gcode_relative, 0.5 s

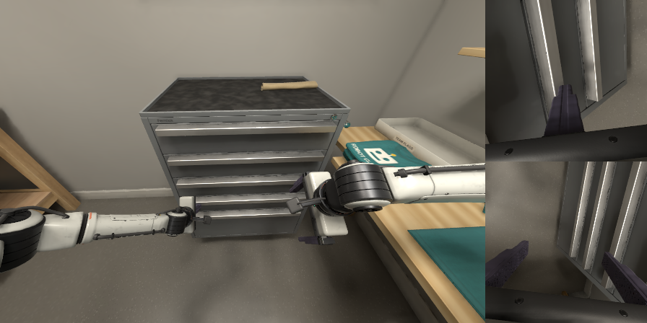R 414 -184 753, 41 3 -91, 91 1 41, 127. L 602 178 538, 70 -3 -71, -71 0 -70, 0. Base. Head -3 40. Camera 154 -5 1176, 77 -4 -64, -5 -100 0

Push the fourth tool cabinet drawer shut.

T2 G91 G1 X-12.2 Y-0.2 Z1.5 A-0.1 B0.1 C0.0 S0.2
